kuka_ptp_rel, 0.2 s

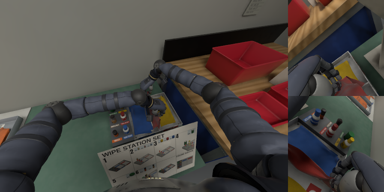R joints 68 23 -74 60 96 -75 -69, 596 -103 132, 3 -15 -99, -18 97 -15, 0, tips 16 39 124, 21 54 126, 4 53 125, -13 48 122, -28 49 109. L joints 66 13 -88 98 63 -51 6, 420 -136 143, 0 -3 -100, -17 98 -3, 0, tips 16 -43 122, 22 -57 125, 4 -56 125, -13 -52 122, -28 -54 110. Torso joints 800. Base. Head -8 50. Camera 127 -11 687, 64 -9 -77, -14 -99 0

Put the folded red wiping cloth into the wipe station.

R: PTP_REL {A1 0.14, A2 0.20, A3 -0.95, A4 -0.58, A5 -1.52, A6 -0.05, A7 -0.31}
L: PTP_REL {A1 -0.35, A2 -1.99, A3 -0.99, A4 -2.72, A5 -0.41, A6 2.00, A7 -0.23}
L: GRIP(0.5)
